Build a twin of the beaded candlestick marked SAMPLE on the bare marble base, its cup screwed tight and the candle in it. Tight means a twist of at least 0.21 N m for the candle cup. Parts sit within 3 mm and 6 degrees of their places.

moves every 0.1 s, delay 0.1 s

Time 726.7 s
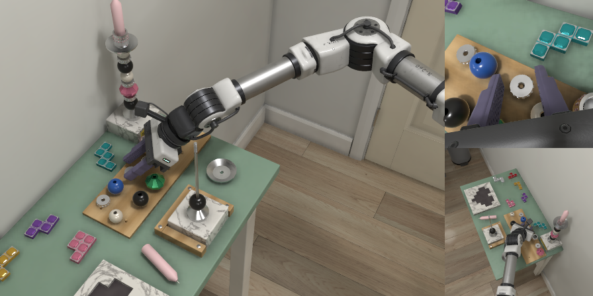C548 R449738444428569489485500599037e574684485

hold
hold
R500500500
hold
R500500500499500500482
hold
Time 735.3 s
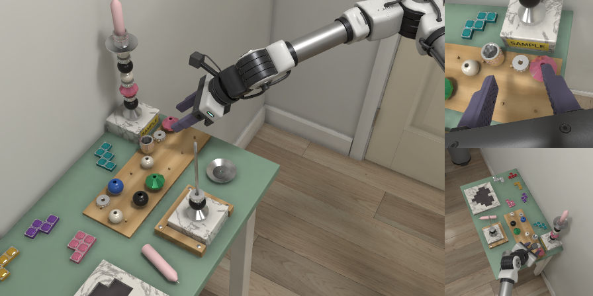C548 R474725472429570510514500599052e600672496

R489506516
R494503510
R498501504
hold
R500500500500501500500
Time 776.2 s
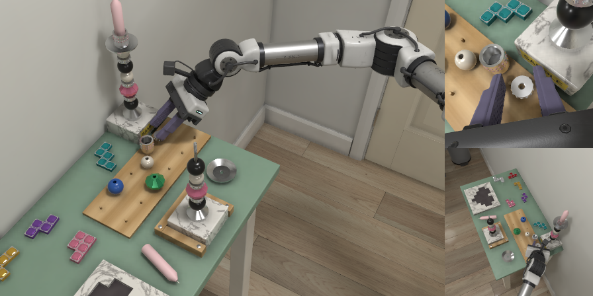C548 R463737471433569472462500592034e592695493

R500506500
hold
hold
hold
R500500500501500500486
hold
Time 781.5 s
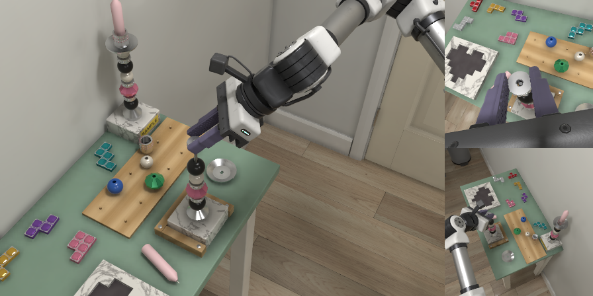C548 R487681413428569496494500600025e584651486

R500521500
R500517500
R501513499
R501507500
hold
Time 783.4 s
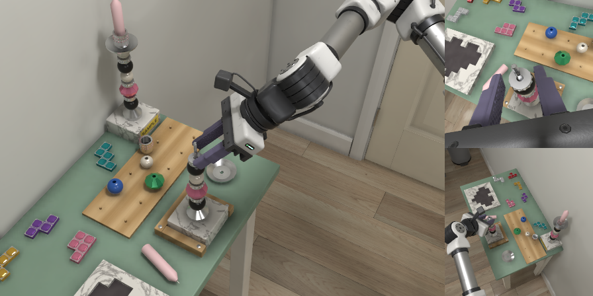C548 R489688413428569496494500600035e585655487

R511487517
R506493526
R497504533
R489515536
R480526535
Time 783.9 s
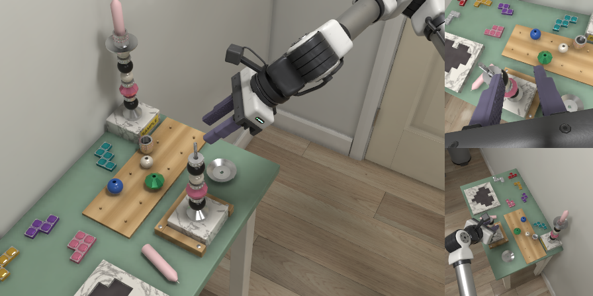C548 R492685426428569497495500600035e595655492

R474533532500501500500
R470538528
R468540524500501500500
R467541520
R467541518
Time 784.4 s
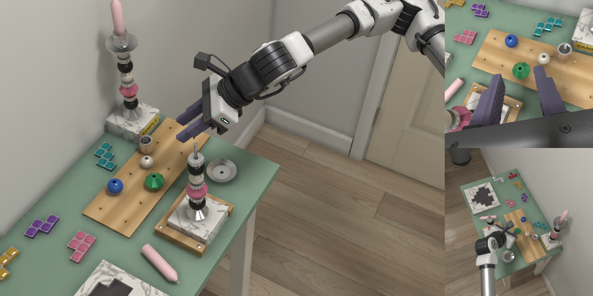C548 R478704441428570497496500600035e594668494

R468540515500501500500
R470538514
R474532511
R479527510
R484520507
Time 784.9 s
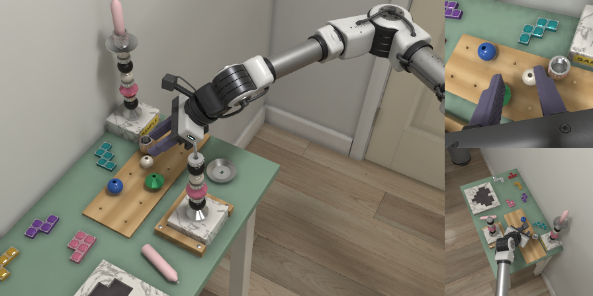C548 R463723449429570498497500600035e585680491

R489514506e492504496
R494507503
hold
hold
R500500500
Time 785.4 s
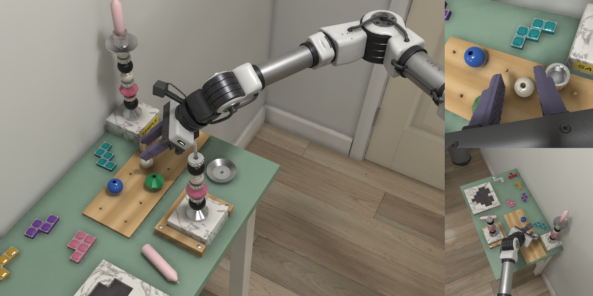C548 R459728451429570498497500600035e582683490

hold
R499505500
R499510500
R499515500e500506499
R499518501e500506499
R499518501
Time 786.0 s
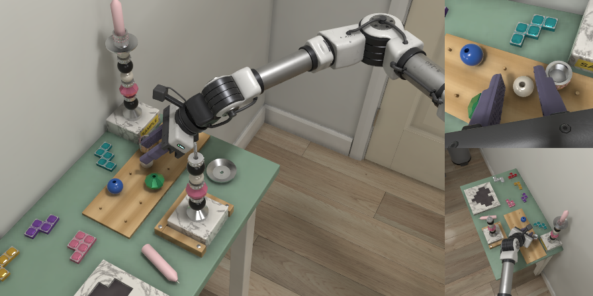C548 R458732451429570498497500600035e582685489

R500517500
R500510500
R501506500
R500503500
hold
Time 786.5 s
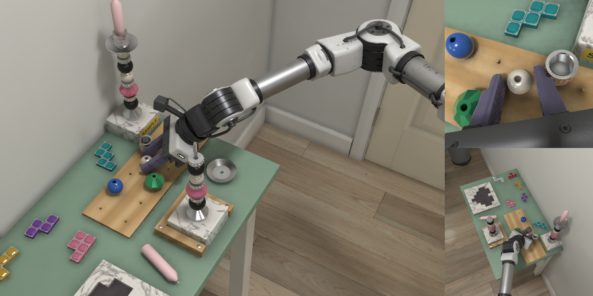C548 R458739451429570498497500600035e582688489

hold
hold
R500500500500500500485
hold
hold
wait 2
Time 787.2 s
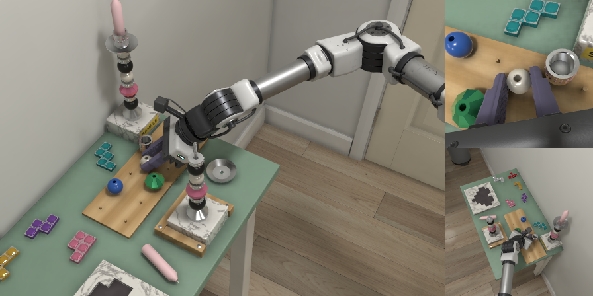C548 R458739451429570498497500600026e582688489

hold
R500496500500500500493
R500487500500500500504
R501476499
R504465497
R508457493500501500500
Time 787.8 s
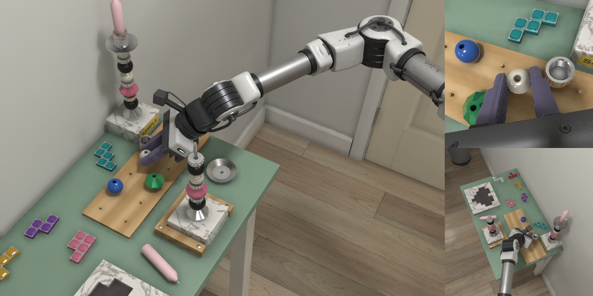C548 R458732451429570498497500600026e582686489

R513453488
R517452483500501500500
R520453480500501500500e505469501
R521454477500502500500
R521456473
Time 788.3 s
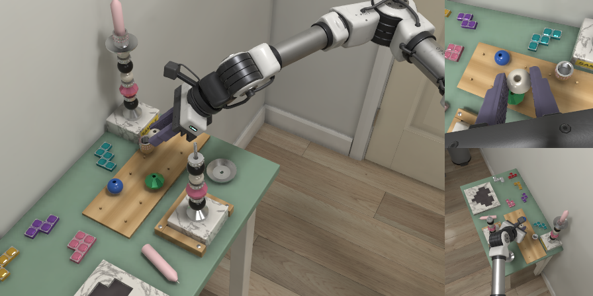C548 R467708443428570499499500600026e585672491

R520458471500501499500
R520459469500502499500
R519462467
R517466466500501500500
R515471469
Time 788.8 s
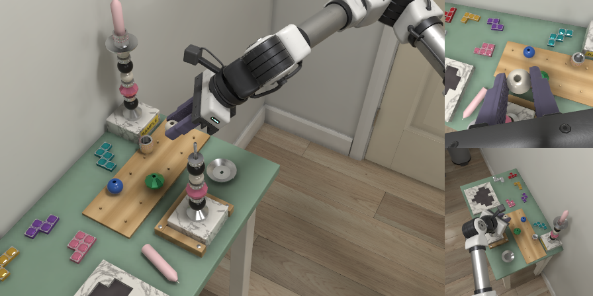C548 R477686427429570502502500600026e584657488

R513478472500501500500
R510484478
R507488482
R504492489
R502496494
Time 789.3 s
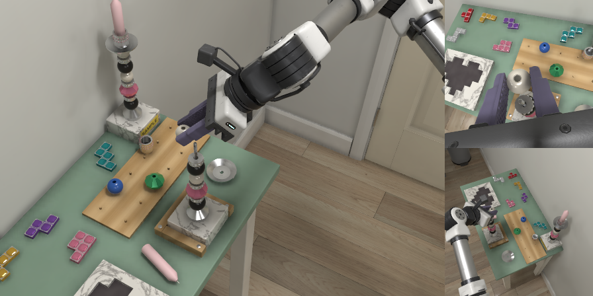C548 R482676414429570502503500600026e580649483

hold
hold
R506501501
R512502501
R512503501
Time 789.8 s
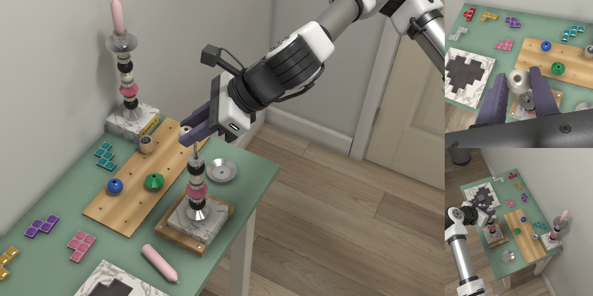C548 R484676414429570502503500600026e580648483

R507504501
R502505500
R500506500
R500506500
R500506500
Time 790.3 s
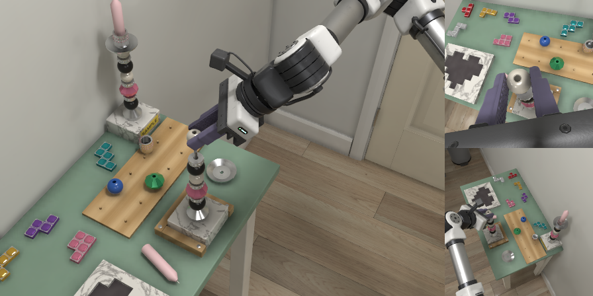C548 R487679414429570502503500600026e582649484

R500504500
hold
hold
hold
R500507500
R500513500
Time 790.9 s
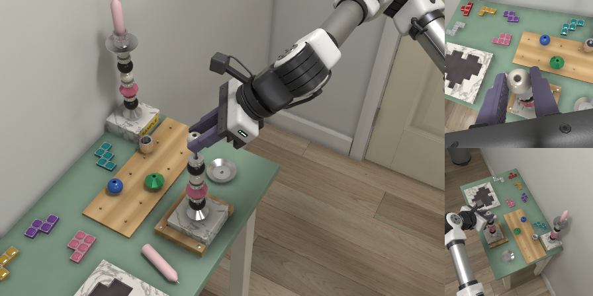C548 R487680414429570502503500600026e582649484

R500517500
R500516500
R500513500
R500510500
R500506500
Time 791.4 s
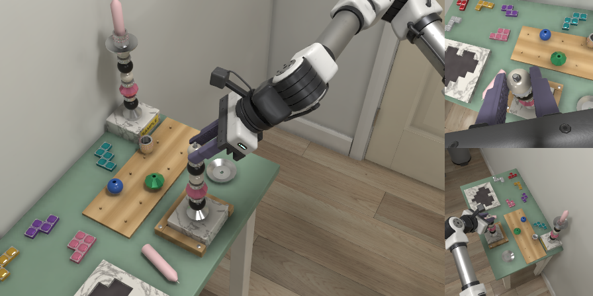C548 R487688414429570502503500600026e581653485

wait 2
R500501500500500500540
R500501500500500500540
R500501500500500499540
R500501500500500499540
R500500500500500500540
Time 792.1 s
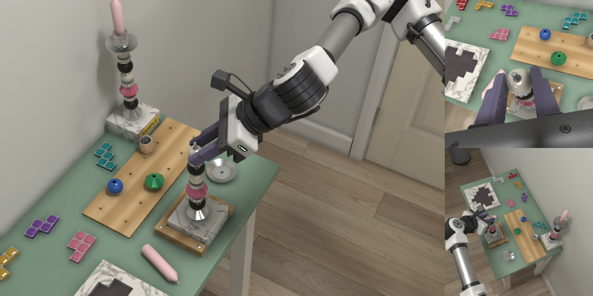C548 R487689414428570502503500600034e581653485

R500500500500500500527
hold
hold
hold
hold
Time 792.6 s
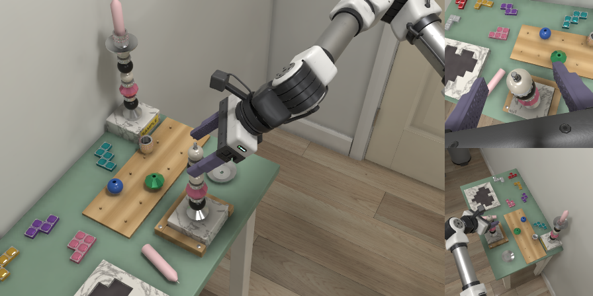C548 R487689414429570502503500600076e581653485

R503496500
R509489500
R514485501
R517484504
R520490510500501500500
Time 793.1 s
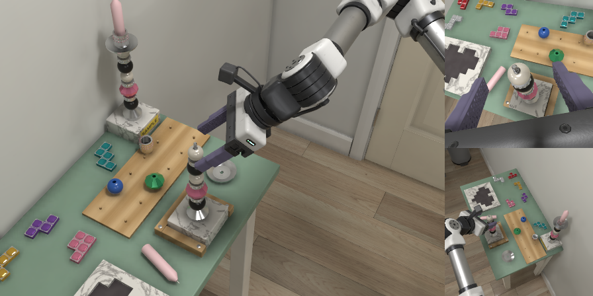C548 R491684414429570502503500600076e583652486

R523499518
R523512525500501499500
R518524531
R511535532500501498500
R504542531500502498500e525523513
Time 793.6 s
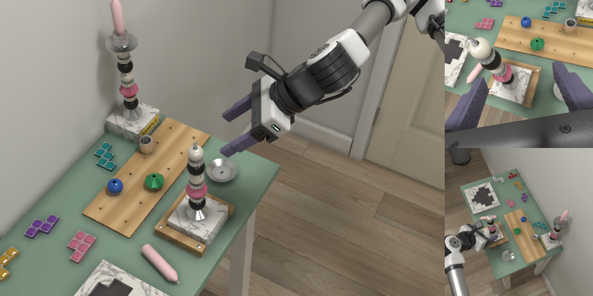C548 R502689426429570503505500600076e597655493

R499546529
R495548527500502499500
R493547525
R492545523500502499500
R494539519
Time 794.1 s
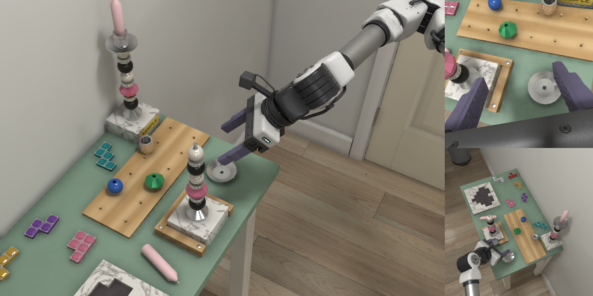C548 R500713440431572505508500600076e607669498

R495532516500501499500
R497525513
R498518510e505506501
R499511506e502501500
R500505503e501500500
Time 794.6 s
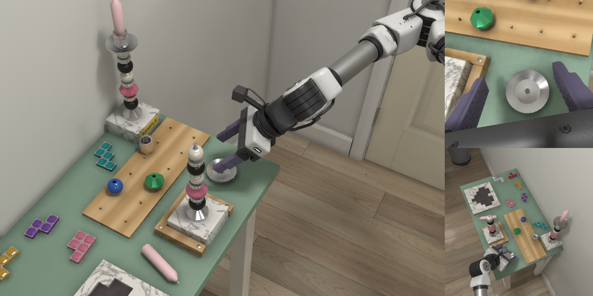C548 R498728447432573506509500600076e609679499

Re501503500
hold
hold
hold
R500506500
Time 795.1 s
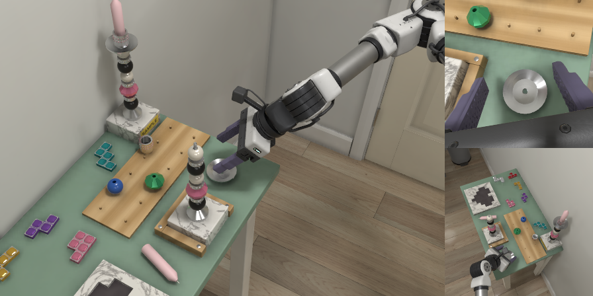C548 R498728448432573506509500600076e610679499

R501513500
R501520499500500499500
R501523499
R500522500
R500517501
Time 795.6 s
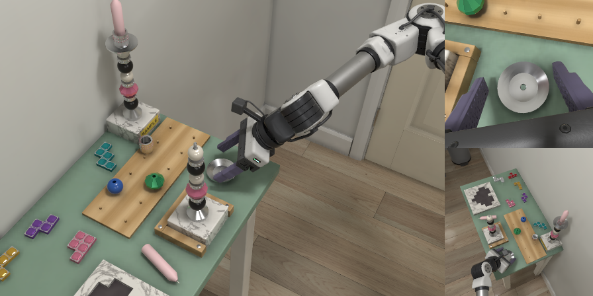C548 R499737447432573506509500600076e609684498

R500512501
R500507500
hold
hold
hold
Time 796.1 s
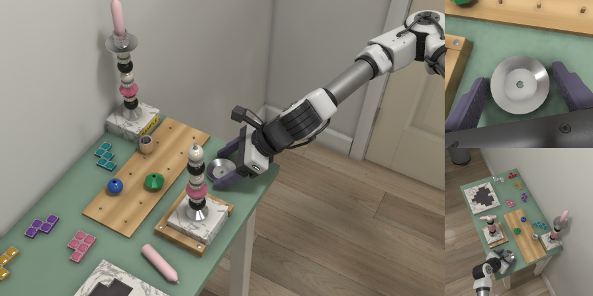C548 R499741447432573506509500600076e610688498

R500500500500500500481
hold
hold
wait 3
R500495500500500500493e500495501
R500486500500500500504e499488501
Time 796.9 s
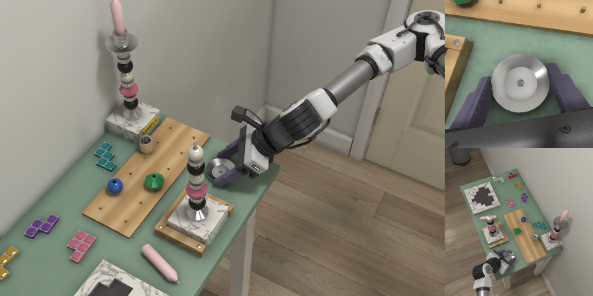C548 R499741448432573506509500600063e610688498

R497474497e494482500
R493464493500501500500e488478499
R487458489e481475498
R480454486
R476452485
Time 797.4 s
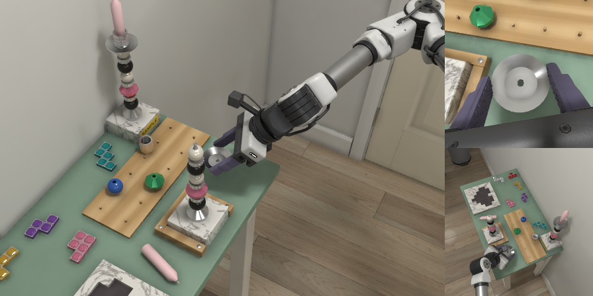C548 R496727445432573507510500600063e605679498

R475452485
R476453485500501501500e473471488
R477453484
R479452482
R481453478500501500500
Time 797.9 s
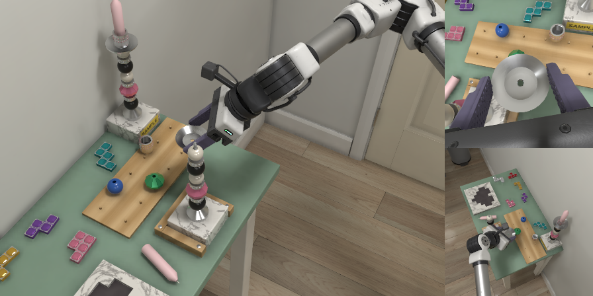C548 R483702437432573507511500599063e590664492

R485457474
R490463470
R495470470
R498478471
R500486476
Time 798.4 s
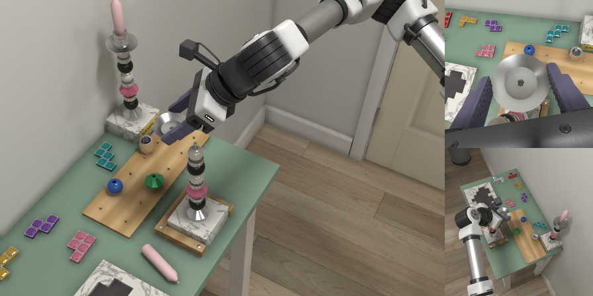C548 R476681423433573508512500599063e578652483

R502491481
R502495488
R501498495
hold
hold
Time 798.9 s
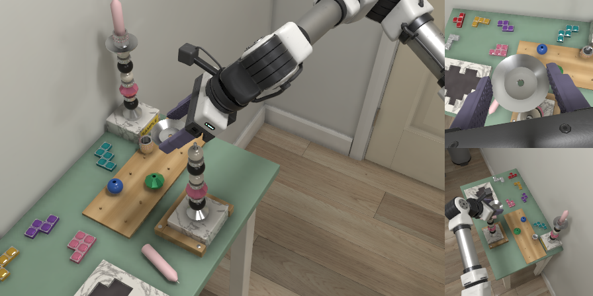C548 R477676415432573508512500599063e573648478

R516501499
R530502497
R528502498
R516503498
R506505499
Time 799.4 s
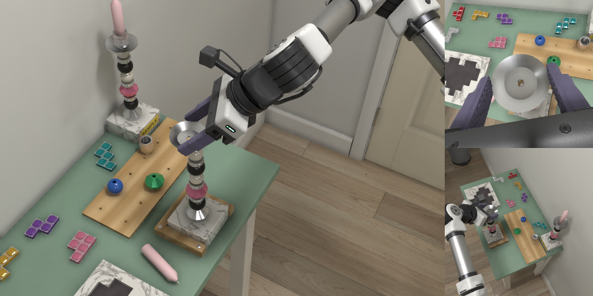C548 R485677414432573508512500599063e578647481

R502506500
R500506500
R500506500
R500504500
hold
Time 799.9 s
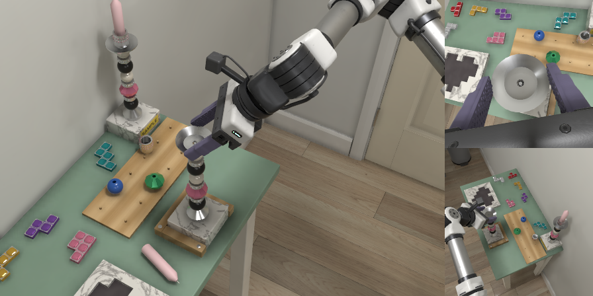C548 R487680414432573508512500599063e578648482

hold
R500503500
R500506500
R500507500
R500505500
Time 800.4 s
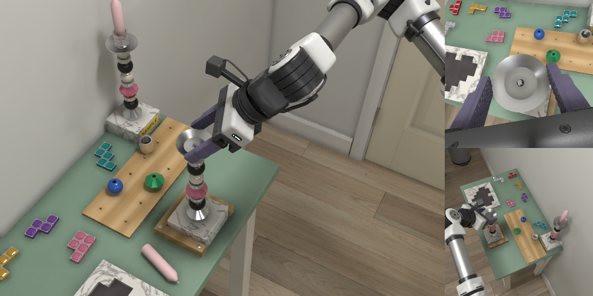C548 R487682414432573508512500599063e578649482

R500503500
hold
hold
R500502500500501499511
hold
R500502500500500500500
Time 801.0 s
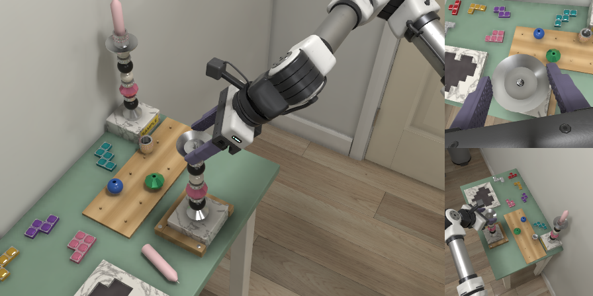C548 R487682414432573508512500599063e578649482

hold
hold
hold
R503496500
R508488499
R513481501502497499500
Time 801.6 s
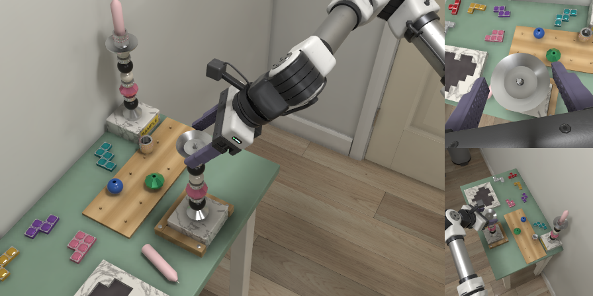C548 R487682414432573508512500599074e578649482

R516478505504492497500
R515480514506486496500
R512484525507483495500
R505493534509479494500
R498504539511475493500
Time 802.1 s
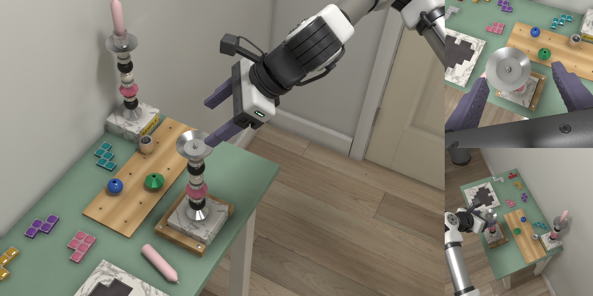C548 R495672419435576502494492600074e588647486

R491513539512472493500
R487520536513471492500
R484525531513471492500
R483528526513470492500
R482529523513470492500
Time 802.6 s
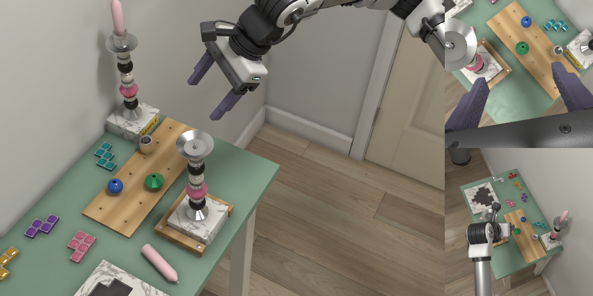C548 R490680438448585490446477581074e592658491

R481530520514470492500
R480530518514470493500
R480531517513470493500
R480532516513471492500
R479533515514471492500
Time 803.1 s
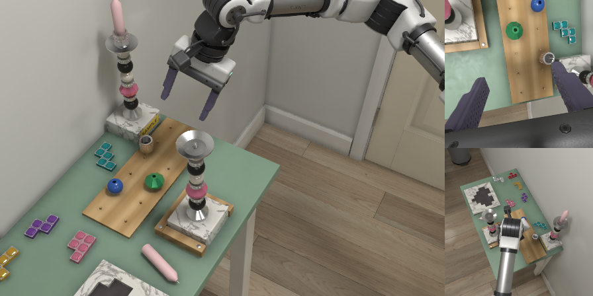C548 R480696449468594488410474534074e580663487

R478534514514470493500
R477535515513470493500
R476536515513471493500
R476537514513473493500
R477534513511477494500
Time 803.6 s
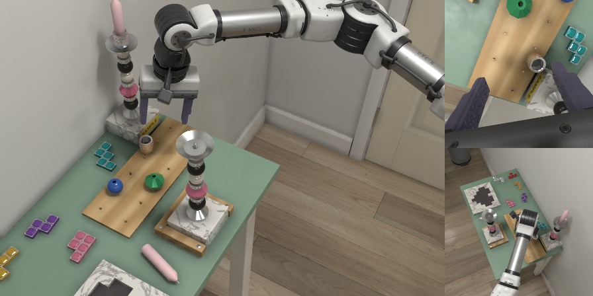C548 R469714457486599498404486478074e564667477

R479530511509481495500
R483524509507486497500
R488518506505490498500
R492510504503494499500
R496504501
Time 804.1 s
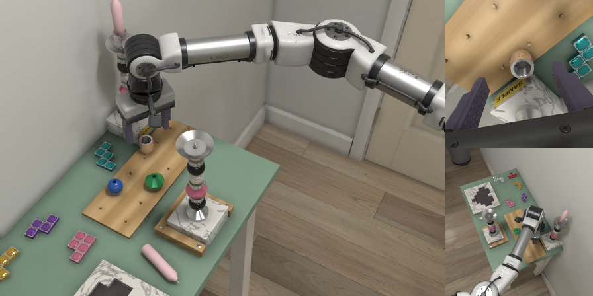C548 R459729462494599509415500447074e553672465

R499501500
hold
hold
R500504500500500501466
R500509500
